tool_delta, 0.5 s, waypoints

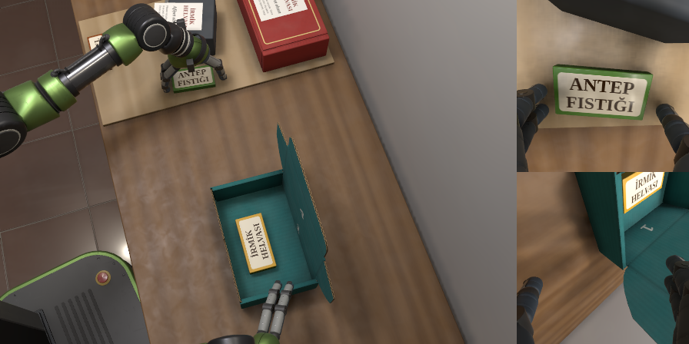R 51 1097 113, 37 71 60, -11 -61 78, 126, tips 0 -75 145, 12 74 147, -12 74 147. L -151 1173 676, 0 100 0, 99 0 17, 117, tips 0 68 146, 12 -67 147, -12 -66 147. Base. Camera 1208, 0 94 35, 100 0 0

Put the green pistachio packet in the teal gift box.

R500500500t500499501i500500500m500500500 L500499509500500500502t500501499i500500499m500500499 B500500500
